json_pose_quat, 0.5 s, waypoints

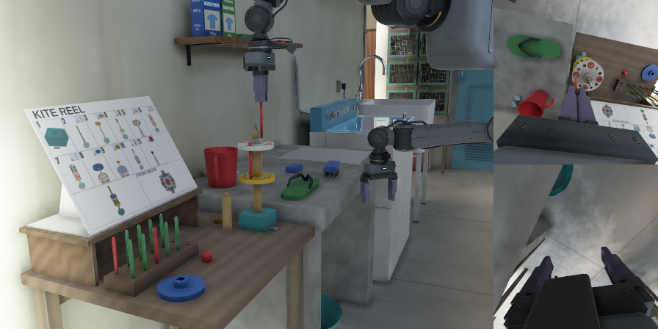R 389 51 704, 0 0 -100, 0 -100 0, 94. L 316 489 1065, 0 0 -100, -71 71 0, 6. Base. Camera -897 925 1147, 93 -30 -21, -31 -95 -3
{"right": {"position": [0.389, 0.051, 0.704], "rotation": [0.000, 1.000, 0.000, 0.000], "gripper": 0.094}, "left": {"position": [0.316, 0.489, 1.065], "rotation": [0.001, -0.383, 0.924, 0.000], "gripper": 0.006}, "base": [0.000, 0.000, 0.000]}

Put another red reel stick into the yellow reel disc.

{"left": {"position": [0.315, 0.489, 1.017], "rotation": [0.001, -0.382, 0.924, 0.000], "gripper": 0.000}}
